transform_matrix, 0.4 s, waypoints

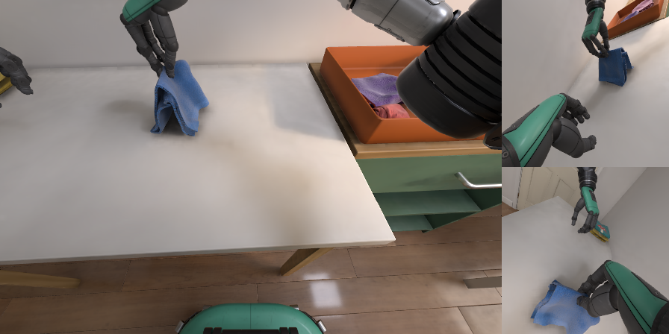R 602 169 921, 2 9 -100, 14 99 9, 1, tips 15 35 125, 21 50 126, 5 51 126, -13 47 122, -28 49 109. L 525 415 917, 9 -7 -99, -81 58 -11, 32, tips 15 -23 124, 21 -70 125, 4 -70 125, -13 -71 122, -28 -72 109. Base. Head 0 32. Camera 245 0 1087, 59 0 -80, 0 -100 0
right matrix: -0.990 0.137 0.017 0.602 0.138 0.987 0.086 0.169 -0.005 0.088 -0.996 0.921; gripper: 0.001; thumb: 0.015 0.035 0.125; index: 0.021 0.050 0.126; middle: 0.005 0.051 0.126; ring: -0.013 0.047 0.122; little: -0.028 0.049 0.109
left matrix: -0.580 -0.809 0.088 0.525 -0.814 0.576 -0.072 0.415 0.008 -0.114 -0.993 0.917; gripper: 0.032; thumb: 0.015 -0.023 0.124; index: 0.021 -0.070 0.125; middle: 0.004 -0.070 0.125; ring: -0.013 -0.071 0.122; little: -0.028 -0.072 0.109
base: 0.000 0.000 0.000
head: -0.001 0.559

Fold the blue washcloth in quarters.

right matrix: -0.976 0.216 0.034 0.602 0.219 0.964 0.148 0.155 -0.001 0.152 -0.988 0.961; gripper: 0.000; thumb: 0.020 0.073 0.106; index: 0.019 0.028 0.115; middle: 0.005 0.040 0.120; ring: -0.013 0.047 0.121; little: -0.028 0.050 0.109
left matrix: -0.580 -0.810 0.088 0.526 -0.814 0.576 -0.072 0.415 0.008 -0.114 -0.993 0.917; thumb: 0.015 -0.023 0.125; index: 0.021 -0.071 0.126; little: -0.028 -0.073 0.109
